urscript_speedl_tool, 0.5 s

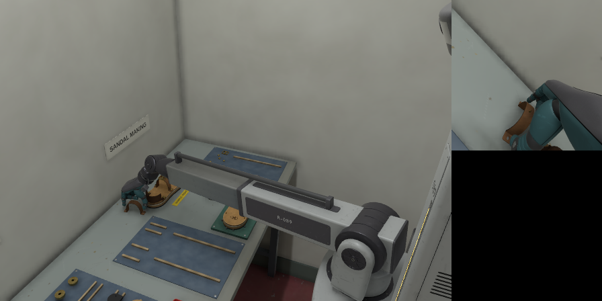R -369 924 1137, 0 100 0, -98 0 22, 44, tips 15 5 122, 15 91 122, 6 36 86, -9 31 78, -18 32 70. Base. Camera 1758, 0 51 86, 100 0 0

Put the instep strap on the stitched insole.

speedl(in_tool([0.000, 0.000, 0.000, 0.00, 0.00, 0.00]), a=5)
rq_move(207)
set_thumb([0.000, 0.021, 0.000])
set_index([-0.002, -0.019, 0.002])
set_middle([0.000, 0.000, 0.000])
set_ring([0.000, 0.000, 0.000])
set_little([0.000, 0.000, 0.000])
set_base([0.000, 0.000, 0.000])
